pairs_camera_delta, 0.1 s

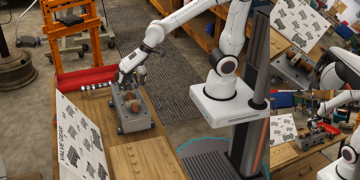R -9 -5 1448, 6 82 56, -95 22 -21, 2, tips 25 50 155, 26 84 157, 9 62 103, -14 56 91, -30 56 83. Base. Camera 958, -5 -83 -56

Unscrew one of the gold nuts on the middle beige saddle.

position x=+0 y=-1 z=+0 rotation rx=+0.5 ry=+6.7 rz=+5.2 grip=-1 thumb thumb_x=+0 thumb_y=+0 thumb_z=+0 index index_x=+0 index_y=+0 index_z=+0 middle middle_x=+0 middle_y=+0 middle_z=+1 ring ring_x=+0 ring_y=+0 ring_z=+1 little little_x=+0 little_y=-1 little_z=+1
